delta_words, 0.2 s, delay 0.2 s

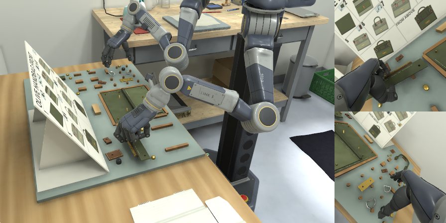R -196 565 1258, 0 100 0, -77 0 -63, 96, tips 15 -12 123, 21 106 124, 4 106 125, -13 107 122, -28 104 102. L -84 605 745, 0 100 1, 91 0 40, 20, tips 16 -22 107, 17 -69 108, 6 -44 64, -9 -41 58, -21 -41 52. Base. Camera 640, 2 55 84, 100 -4 0

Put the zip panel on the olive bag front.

L up 6 close 15t500493497i501509497m500499498r499499499l500499499 B500500500
